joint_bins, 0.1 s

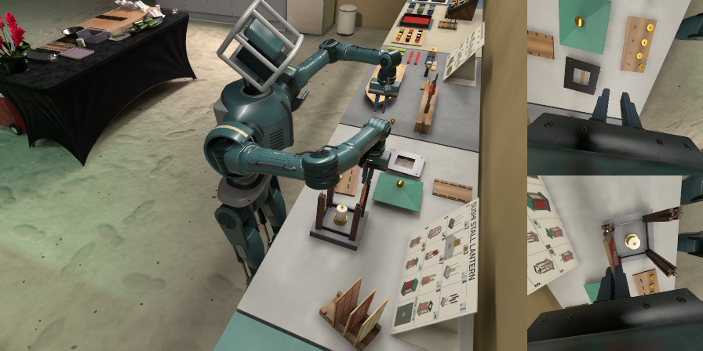R joints 106 15 -102 93 -74 82 -13, 433 -3 276, 0 0 -100, -100 1 0, 4. L joints 117 76 -103 107 100 -100 -59, 397 387 326, -1 0 -100, -100 1 1, 21. Torso joints 486. Base. Camera 502 -935 1086, -33 67 -66, 91 41 -4

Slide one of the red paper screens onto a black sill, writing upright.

122 127 124 128 122 123 129 0 128 128 128 128 128 128 128 48 128 128 128 128
